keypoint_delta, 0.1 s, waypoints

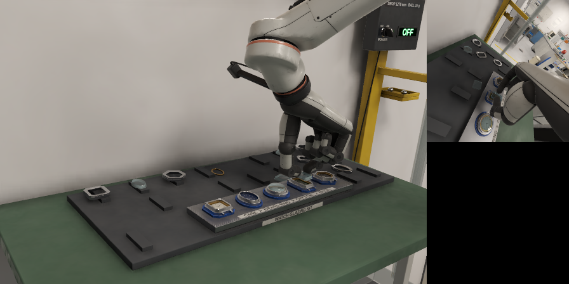R 196 322 821, 0 100 0, 81 0 59, 4, tips 25 49 155, 25 84 157, 9 64 89, -14 60 80, -31 60 72. Base. Camera 370, 2 30 95, 100 -5 0

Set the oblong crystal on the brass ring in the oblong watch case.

R500505500503500502496500497t501510496i501491496m500500500r500500500l501500500
